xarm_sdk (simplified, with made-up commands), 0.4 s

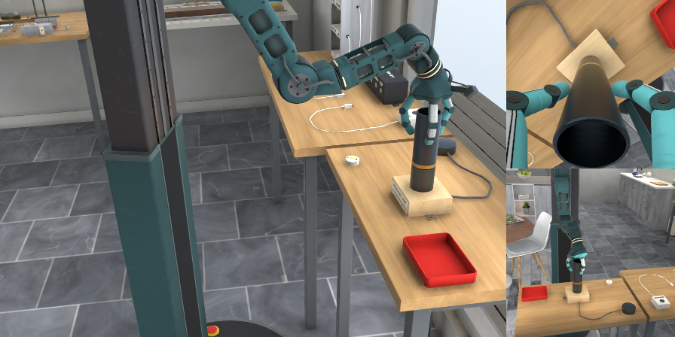R 526 177 998, 0 0 -100, -82 -57 0, 58, tips 0 -37 152, 33 19 153, -32 18 153. Base. Camera 365 -1100 1579, -18 86 -47, 98 18 -5
arm.set_servo_cartesian([525.7, 176.9, 998.2, 179.8, 0.1, -55.3])
arm.set_gripper_position(334)
arm.move_thumb(0.0, -37.2, 152.1)
arm.move_index(32.9, 19.0, 152.6)
arm.move_middle(-31.9, 18.4, 152.6)
base.move(0.0, 0.0, 0.0)

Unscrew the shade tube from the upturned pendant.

arm.set_servo_cartesian([525.4, 177.0, 997.7, 179.9, 0.1, -29.2])
arm.set_gripper_position(224)
arm.move_thumb(0.0, -31.8, 151.4)
arm.move_index(24.4, 13.7, 150.4)
arm.move_middle(-24.3, 13.5, 150.6)
